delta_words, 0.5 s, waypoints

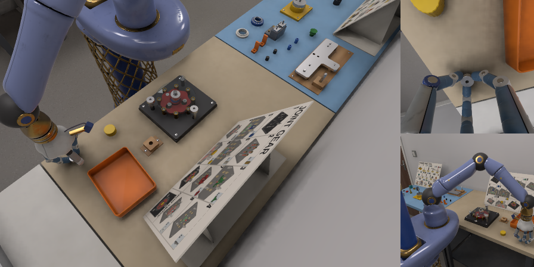R -359 651 265, 0 100 0, -7 0 -100, 20, tips 0 -17 146, 15 9 146, -17 9 146. Base. Camera 1517, 3 88 47, 100 -3 0

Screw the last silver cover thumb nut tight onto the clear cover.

R right 40 up 32 away 35 ccw 20 close 14t500513494i484490491m518491490 B500500500
